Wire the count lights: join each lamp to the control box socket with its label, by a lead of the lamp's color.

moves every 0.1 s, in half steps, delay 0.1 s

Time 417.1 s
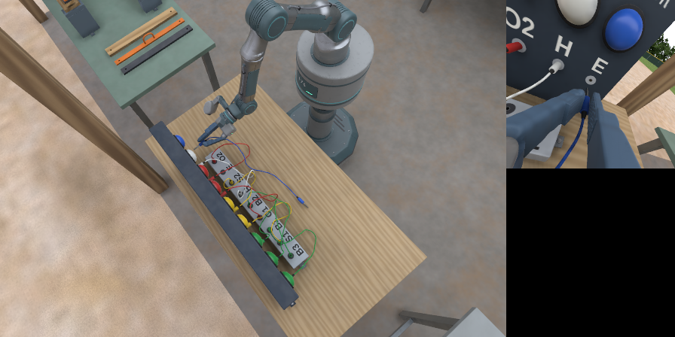C568 R408811395420535451442479579011e488700449

R493494495
R500494498
R500496498
hold
hold
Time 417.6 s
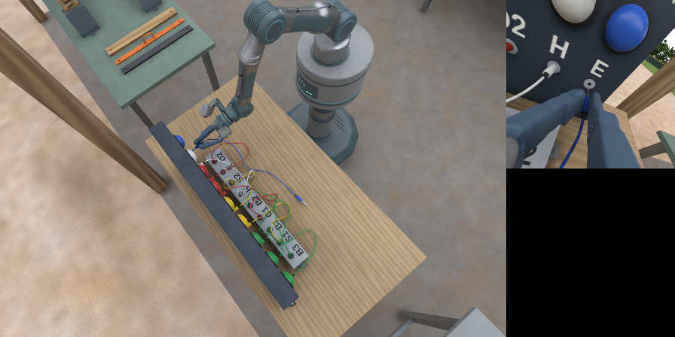C568 R406811394420535451442479579011e488701449

hold
R493496497500502500500
R487496494500504500500
R487498492500504500500
R491498493
R491496493
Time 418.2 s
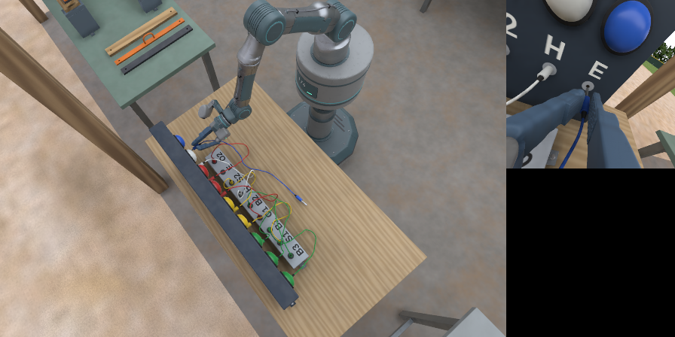C568 R403811393419535453444479580011e487702448

R493498495
R493498495
R493498493
hold
hold
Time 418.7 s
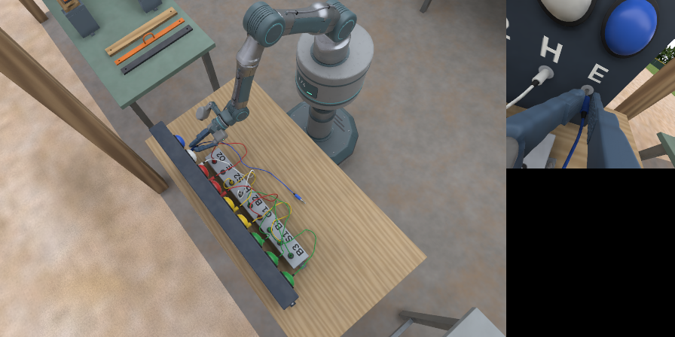C568 R401811391419535453444479580011e487703447

R502496502
hold
R500496500
R495496497
R490496491
R486498488498500502500
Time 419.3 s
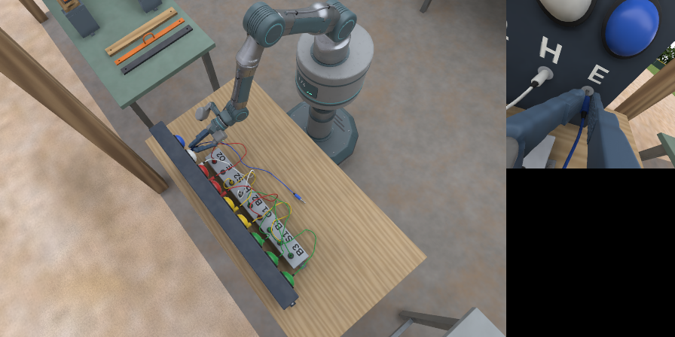C568 R401811390419535453444479580011e487703447

R481496485
R481496485
R479496483
R477496484
R477498482
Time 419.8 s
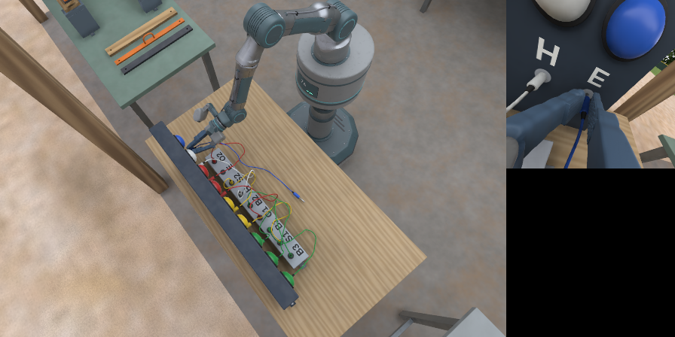C568 R399811389419536453444479580011e486704447

R474498480
R479498483496502503500
R477498482
R477498482497502505500
hold
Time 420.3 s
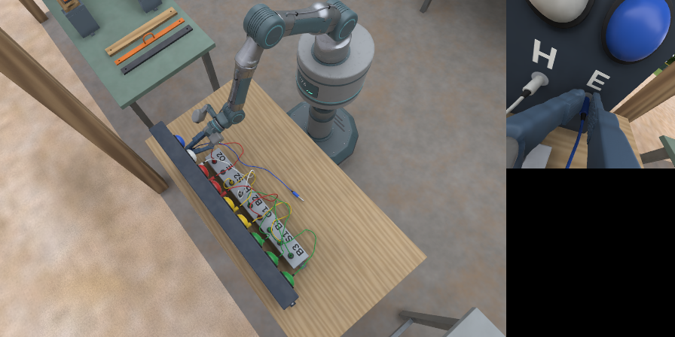C568 R397811388419535453444479580011e486705446

hold
hold
hold
R491500493498500502500
R500500500
R500500502500500500500
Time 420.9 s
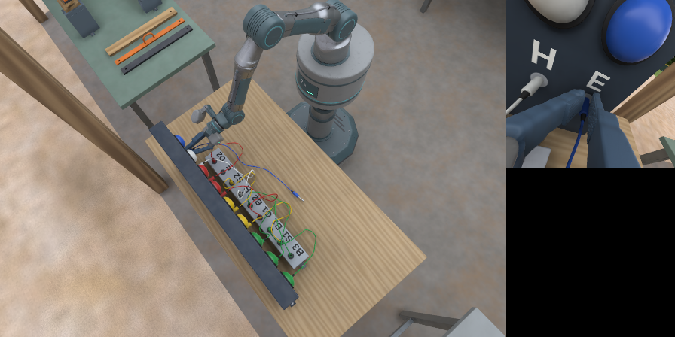C568 R397810387419535452444479580011e486705447

hold
R500500500
hold
R500500500500502500512
hold
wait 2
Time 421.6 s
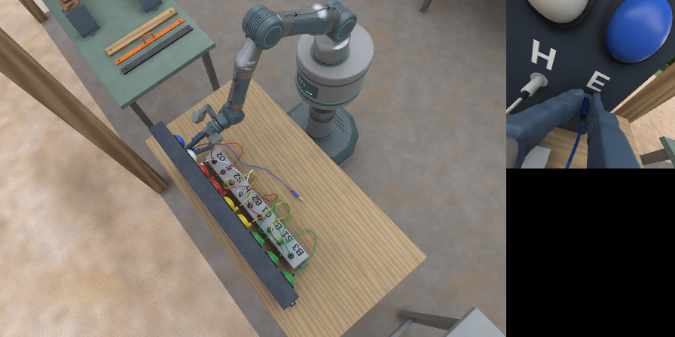C568 R397811388419535453444479580023e486705447

R504498501
R507502505
R509504507
R509504507
hold
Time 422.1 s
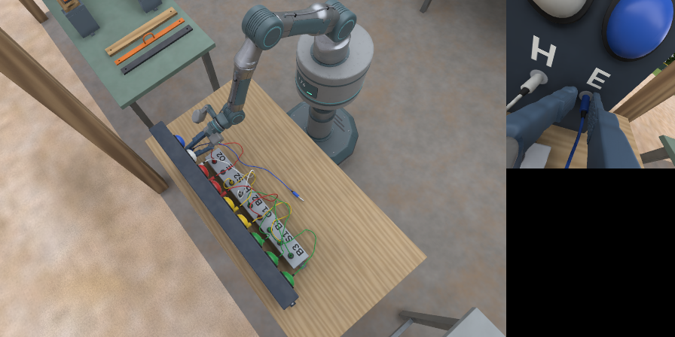C568 R397812388419535453444479580023e486705447

hold
hold
R504498499500500500477
hold
hold
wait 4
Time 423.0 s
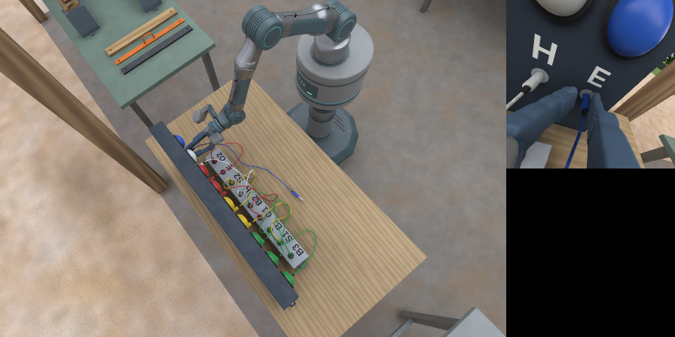C568 R398812388419535453444479580014e486705447

R502498502
hold
hold
R500498498
R495498497498500502500
R493498493
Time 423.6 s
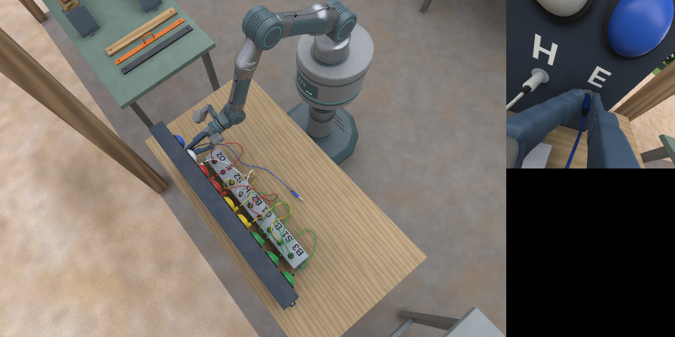C568 R398812388419535453444479580012e486706446

R488498490
R484498488498500502500
R481498485
R479496483
R477496482496498503500
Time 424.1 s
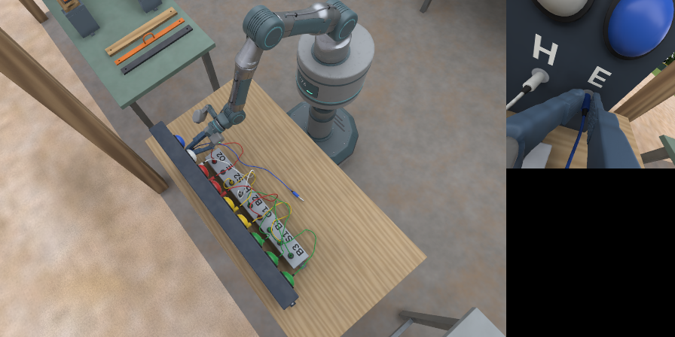C568 R398812388419535453444479580012e485706446

R475498482497502505500
R477498482497506505500
R474496480497504505500
hold
R477496482497500505500
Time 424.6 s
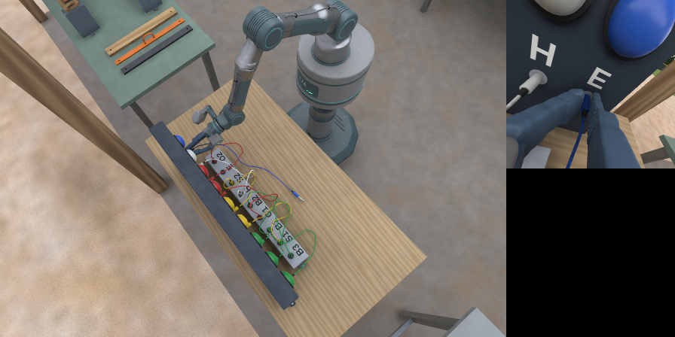C568 R396812388419535453444479580012e485707446

hold
hold
R488496490498502502500
R495496497500500500500
R500496500
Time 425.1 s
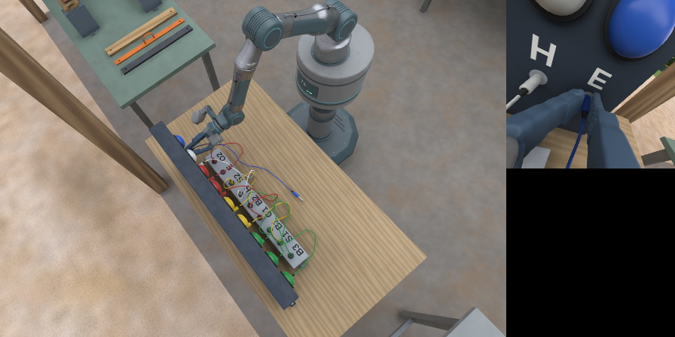C568 R396812387419535452444479580012e485706446

R502496502500502500500
R504496501
hold
hold
R505496503498502500511
hold
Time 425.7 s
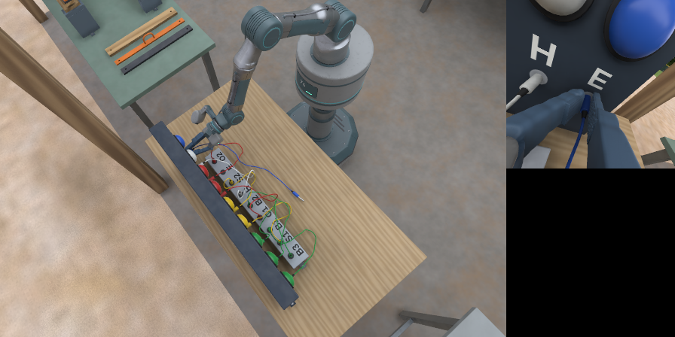C568 R396812387419535452444479580012e485706447

hold
R502496500
R507494503500500500500
R514490510
R530480519502500500500
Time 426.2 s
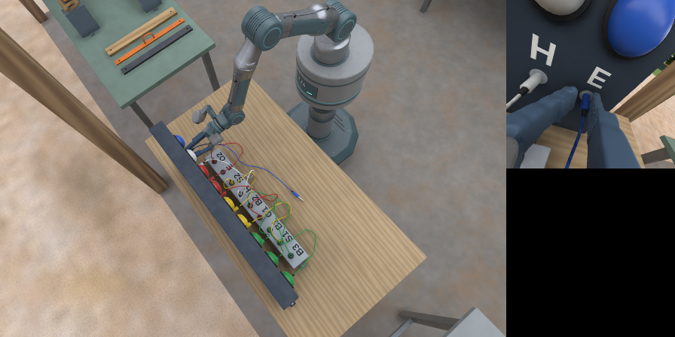C568 R397812388419535453444479580023e486705447

R545470529504498497500
R564460532509496492500
R582458531514490490500
R594464517520484487500
R595478501524480486500
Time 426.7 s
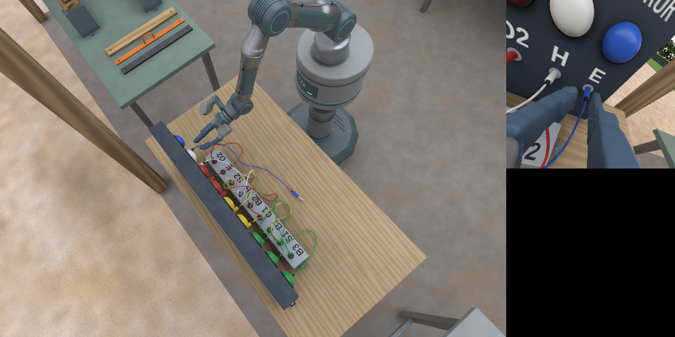C568 R413804395424543452439476576023e496689453

R592492483526476486500
R589502471526472488500
R586508466524472488500
R585510460525472490500
R583510460525470490500
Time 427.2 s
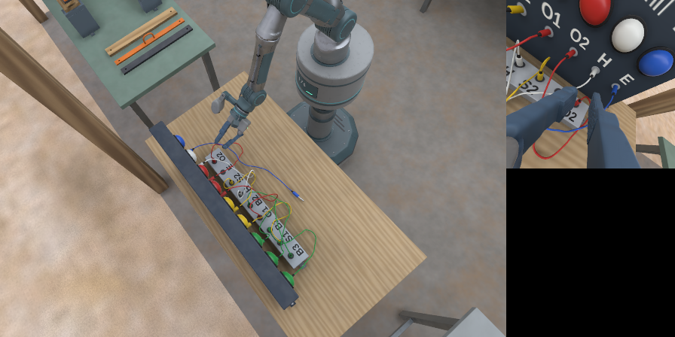C568 R435803389440561448422470554023e508680454

R580512458523470492500
R576512459523470492500
R576514457523468494500
R574514457521468494500
R574516459521468494500
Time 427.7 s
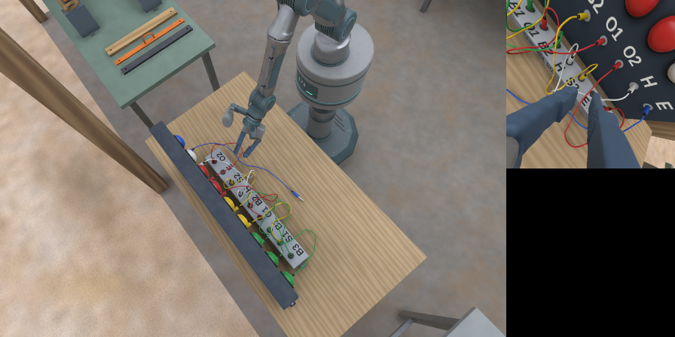C568 R455807378458576449409466524023e515678450

R572516458522470496500
R572514458522470498500
R572516458522468498500
R572516460522468498500
R572516458522468498500
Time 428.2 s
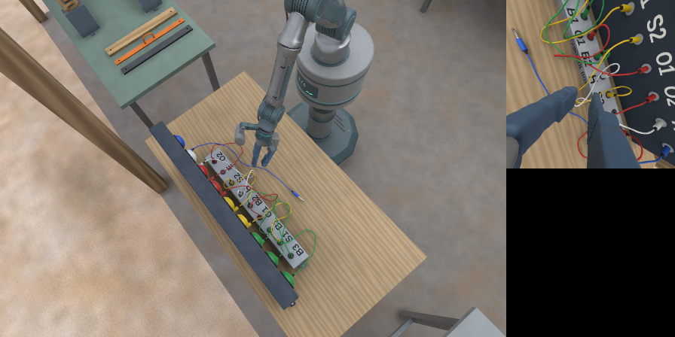C568 R473812367473586456406466491023e521680443

R576518457520468501500
R574518459520468501500
R570518460520468501500
R569522462521470503500
R567524463521470503500
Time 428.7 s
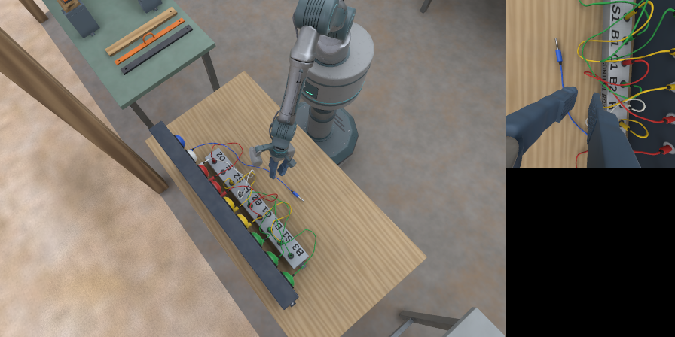C568 R491817356483593468414471459023e527686433

R567528463523470502500
R565534463523468502500
R558548468521472503500
R541562479516480501500
R523564490512490500500
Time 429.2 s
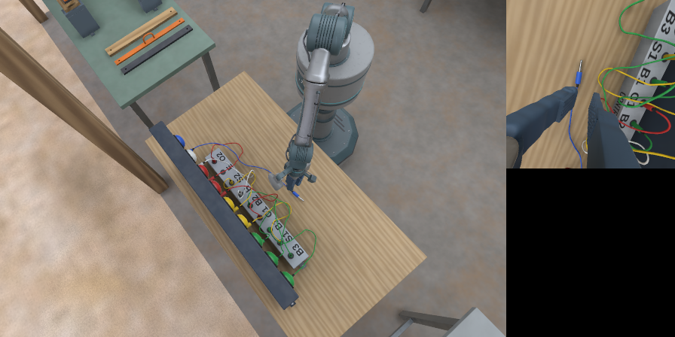C568 R507828347487598483429479433023e533698421

R508554499506496499500
R503536504
R501522504500500500500
R500510502
R500506500
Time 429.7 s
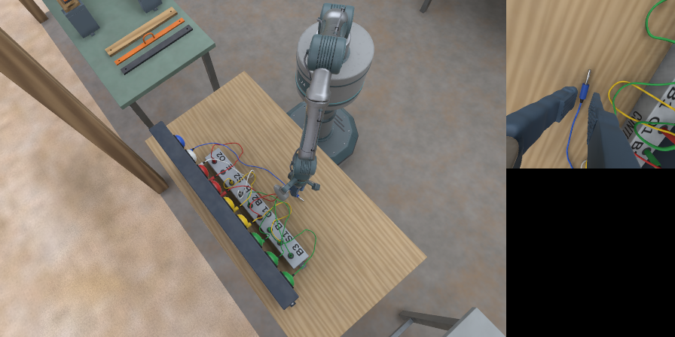C568 R509839346487598488431483430023e533705416

R500502502
hold
hold
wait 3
R499496504
hold
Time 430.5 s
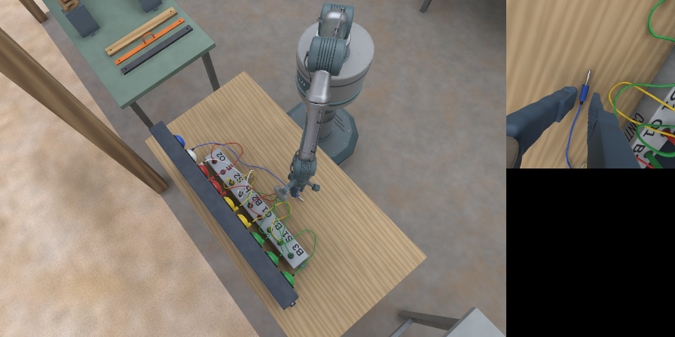C568 R509840346487598488431482430023e533705416

hold
hold
R500518502500498500500
R498536502500496500500
R498538502500496500500
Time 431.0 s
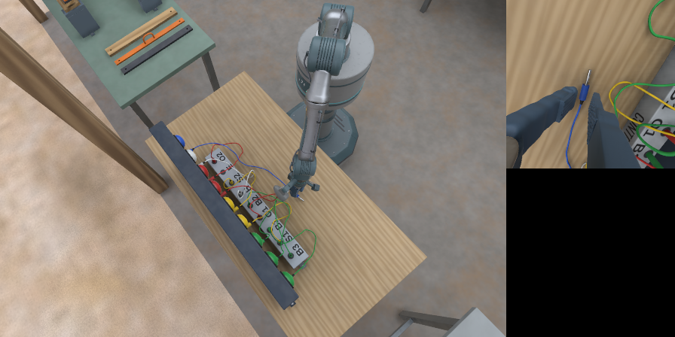C568 R509843346488598488431483429023e532708414

R500522502
R500512502
R500508502
hold
hold
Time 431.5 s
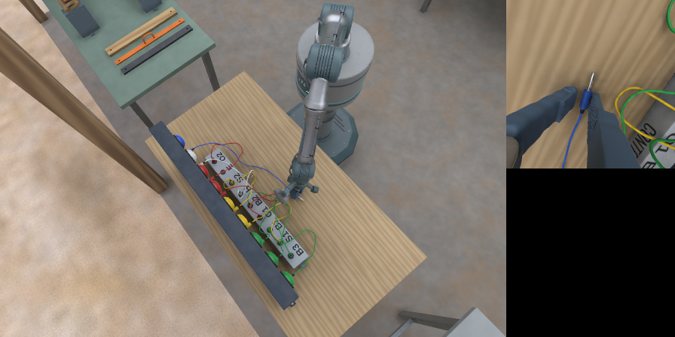C568 R509848346488598487432482429023e532711413

R500502502500500500490
R500502502500500500490
R500502502500500500490
R500502502500500500481
hold
hold
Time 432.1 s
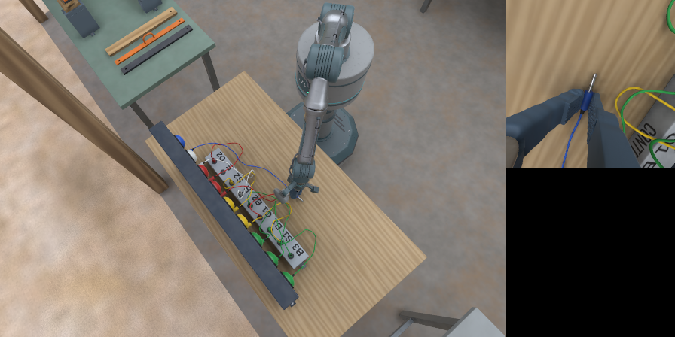C568 R509848346488598488432483429013e532711413

hold
hold
hold
hold
R507500515500498500500
R513496530500494500500
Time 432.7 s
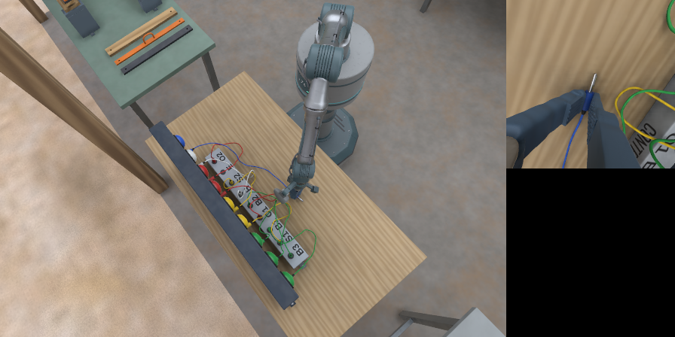C568 R509848346488598487432483428010e532710413

R522496545500490500500
R525496553500488500500
R531496564500486500500
R537496577500484500500
R542496584502482500500
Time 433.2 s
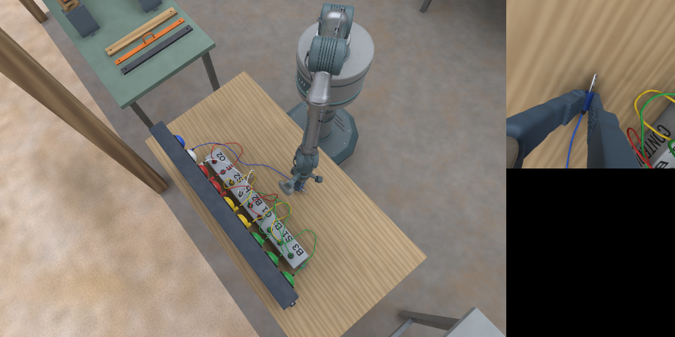C568 R515848359489598486440482422010e534702417

R539498579502482500500
R525498551
R510498523500496498500
R501498504
hold
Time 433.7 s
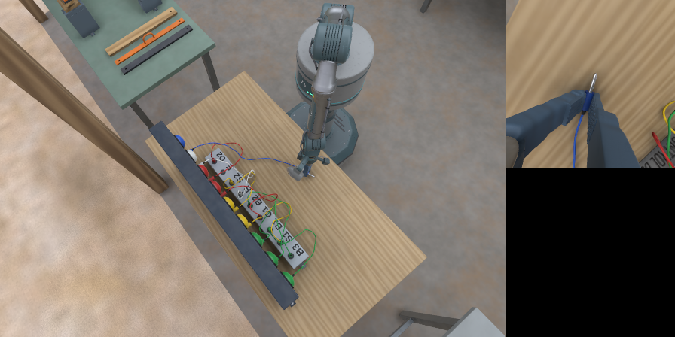C568 R521847372491598485448483416010e536697420

hold
hold
R500494502500500500513
R500490502
R498480500
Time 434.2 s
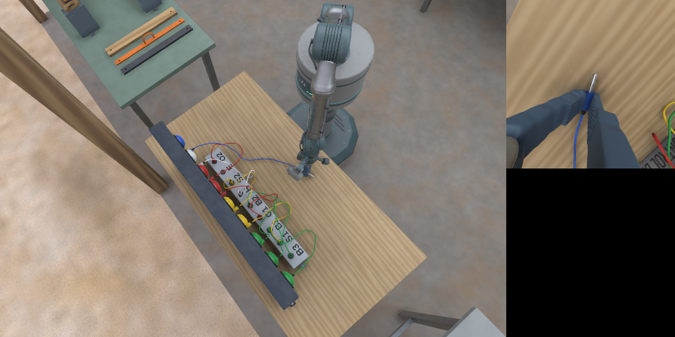C568 R521847371491599485448483416010e536697420

R498470498
R498460498500500498500
R500456500497500494500
R503466504496498490500
R503478504494496487500
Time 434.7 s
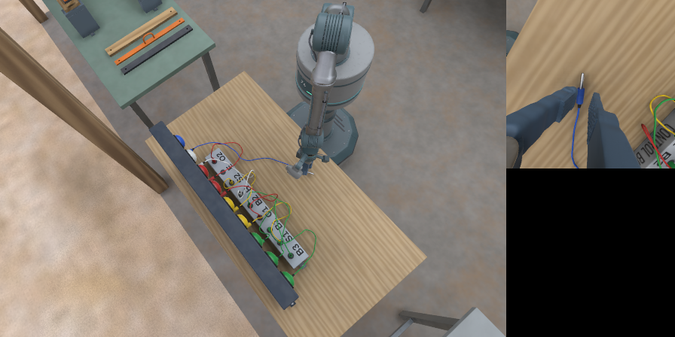C568 R521838371495599484448483416023e536691425

R503488504493496483500
R502488502493498481500
R502486500491498479500
R502486500488496478500
R502484502487494472500
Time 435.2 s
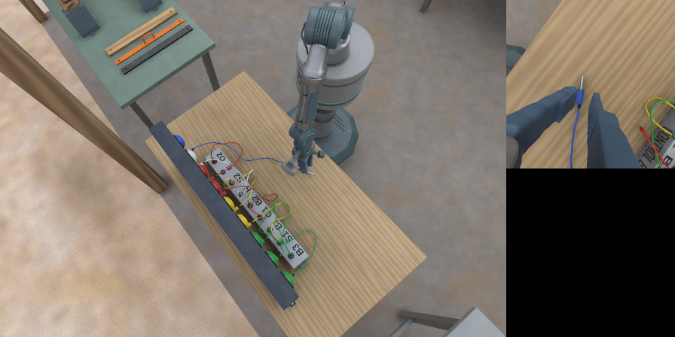C568 R521836371512597477447486416023e529690429

R504482501485494468500
R502480500484496464500
R502480502484496464500
R500480502482496464500
R500480502482496464500
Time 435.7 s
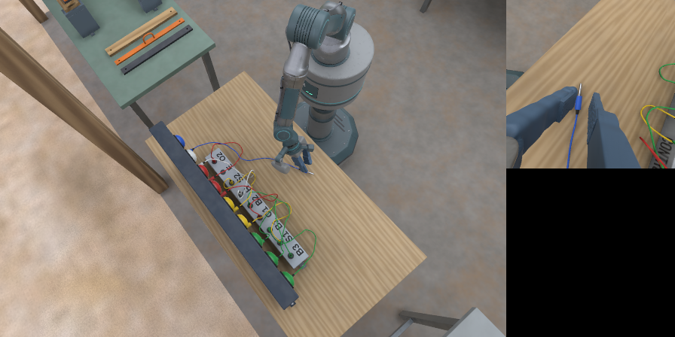C568 R522831370540585466447491415023e517692432

R499480504484496464500
R499480504484496464500
R499488504484498464500
R501498504484498462500
R500504502484498462500
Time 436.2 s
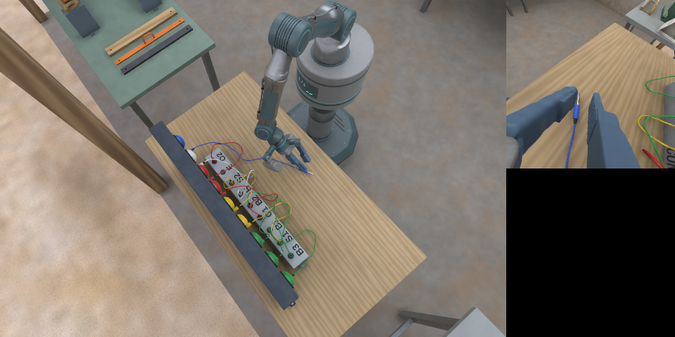C568 R522828371565562457447496415023e504702432

R502508502484498464500
R502508502485500468500
R503510504487500472500
R503518504491500481500
R502526502494500489500
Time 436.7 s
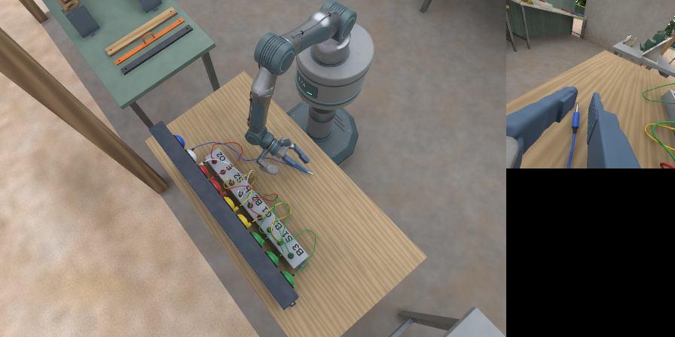C568 R522832371579538451448500415023e493719429

R502524502
R500516502
R500508502
hold
R500500502
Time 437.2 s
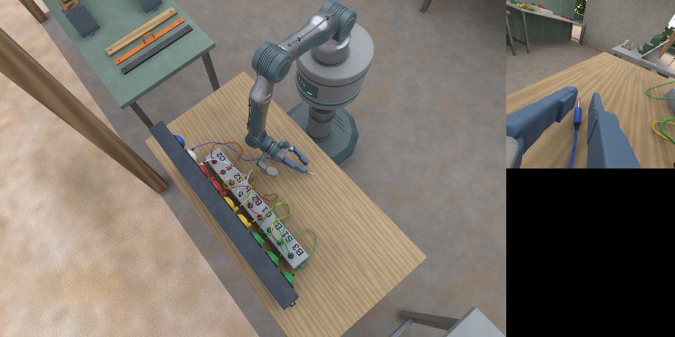C568 R522836370579536451447500415023e492724427

hold
hold
hold
R503500506500492500500
R503504508500482500500
R503506508500478500500
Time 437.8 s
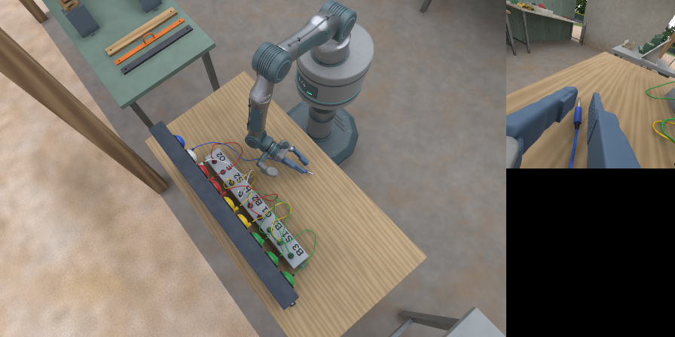C568 R522837371581536454451500413023e492726427

R503508508500480500500
R503516508500488500500
R501524506
R501524504
R500518502
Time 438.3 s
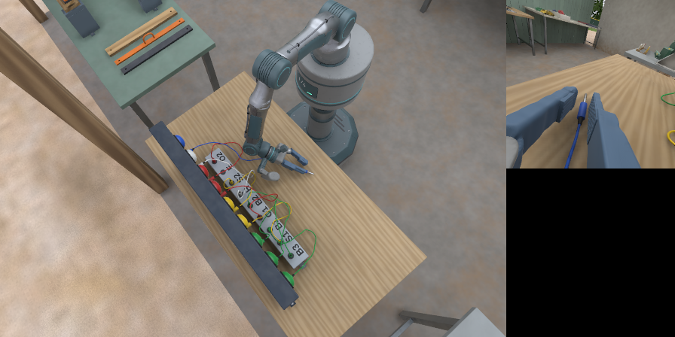C568 R523841372586536464461500408023e491732425

R500514502
R500508502
hold
hold
R498496502
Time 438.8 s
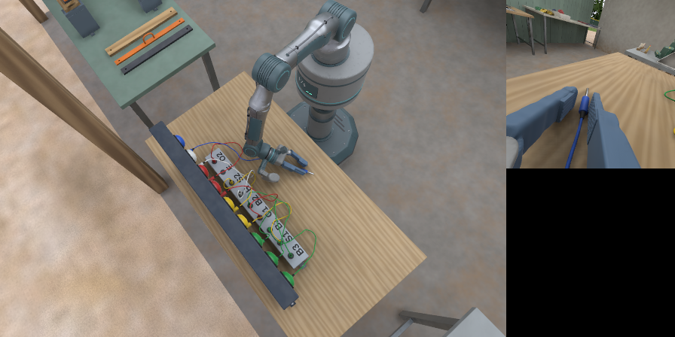C568 R523844372586535464461500408023e491734424

R496492503
R494494503
R496498503
R498502502
R500502502
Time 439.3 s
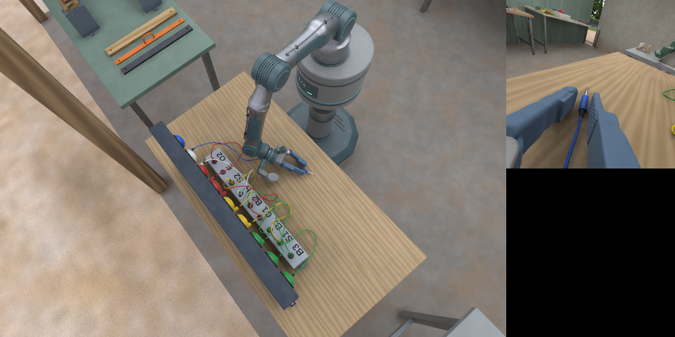C568 R522844372586536464461500408023e490734425

R500502502
hold
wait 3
R502496502
R504492501
R506494501
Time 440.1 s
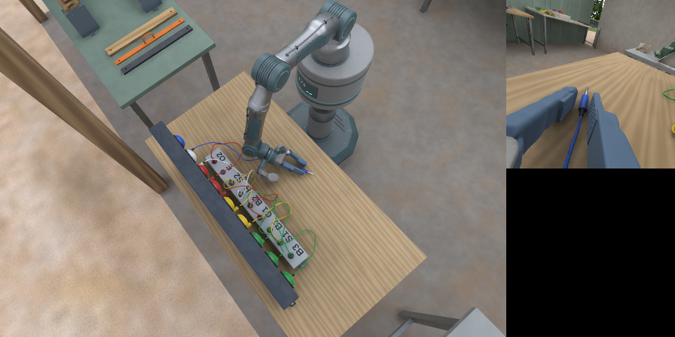C568 R522844372586536464461500408023e491733425

R506498501
R502502502
R500504502
R500502502
hold
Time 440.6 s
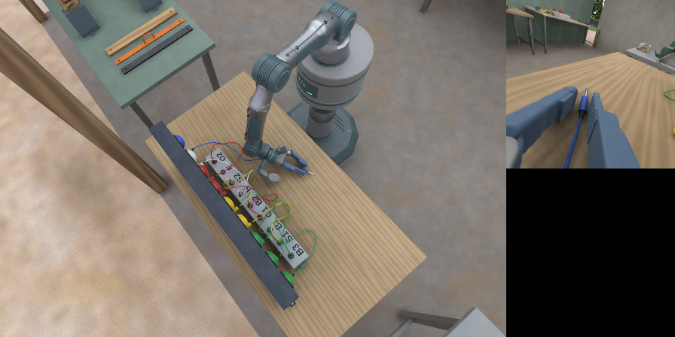C568 R522844372586535464461500408023e491734424

hold
hold
hold
R500502502500498502477
hold
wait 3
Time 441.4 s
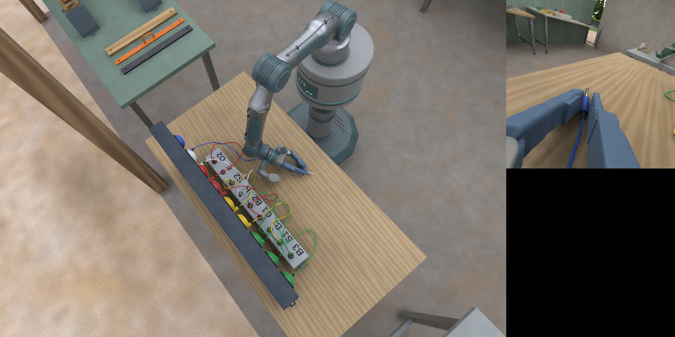C568 R522844372586536464462500408012e491734424

hold
hold
hold
R500476502
R498448502499500504500
R490420502496494515500
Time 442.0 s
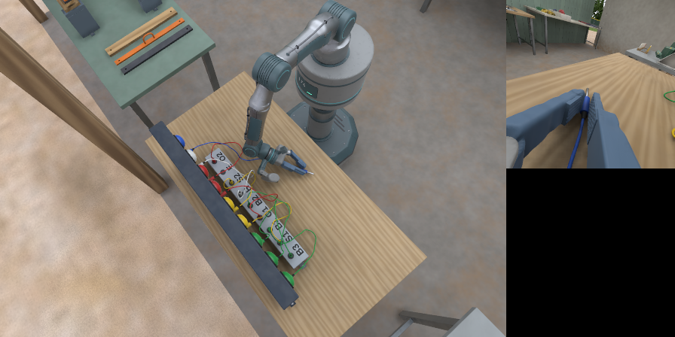C568 R522840371586537464461500408011e492729425

R478414504496488525500
R462426504495484531500
R450446504495482533500
R442460504496482535500
R438468502496482535500
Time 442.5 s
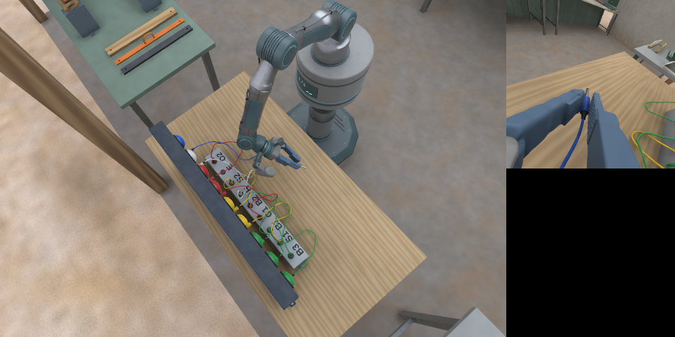C568 R512824372577557473476487404011e497709432

R434472505494482535500
R432474505494482537500
R430476503494482537500
R431478501496482537500
R430480503496482535500
